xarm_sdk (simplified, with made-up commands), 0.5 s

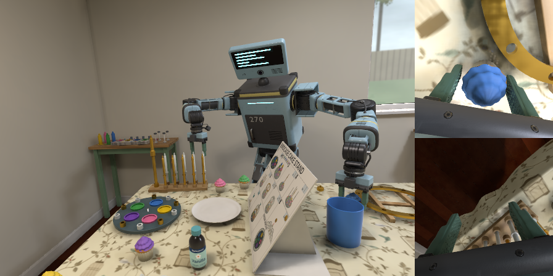R 544 -207 150, -1 0 -100, 0 100 0, 74. L 515 532 24, -1 1 -100, 27 96 1, 65. Base. Camera 1464 587 470, -77 -61 -19, -61 79 -6
right.set_servo_cartesian([544.1, -206.7, 150.3, 179.8, -0.6, -180.0])
right.set_gripper_position(572)
left.set_servo_cartesian([515.1, 532.1, 23.5, 179.5, -0.5, 164.4])
left.set_gripper_position(502)
base.move(0.0, 0.0, 0.0)

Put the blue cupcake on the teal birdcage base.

right.set_servo_cartesian([544.0, -206.8, 150.3, 179.8, -0.6, -180.0])
left.set_servo_cartesian([515.1, 532.3, 24.7, 179.4, -0.4, 164.4])
left.set_gripper_position(456)
base.move(-0.2, 0.1, 0.0)
